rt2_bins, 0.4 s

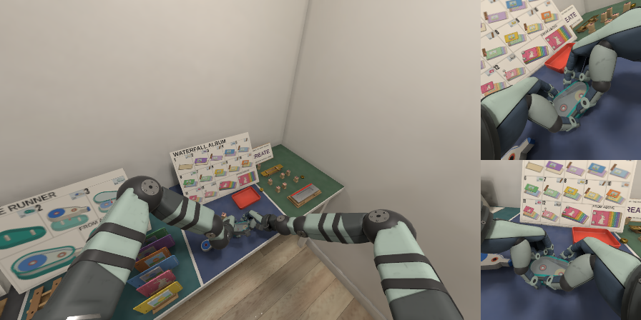R 514 12 30, -20 68 -71, 96 28 0, 24, tips 13 11 104, 12 58 105, 5 38 53, -8 36 46. L 506 34 12, 11 -38 -92, -96 -27 -1, 29, tips 13 -7 104, 13 -59 105, 5 -37 53, -9 -36 47. Base. Camera 140 4 705, 78 4 -63, 5 -100 0

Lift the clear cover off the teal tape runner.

0 128 128 128 128 128 128 226 127 118 133 126 136 135 128 128 127 128 129 128 128 128 128 128 128 128 211 128 128 128 128 128 128 128 128 128 128 128 128 128 128 128
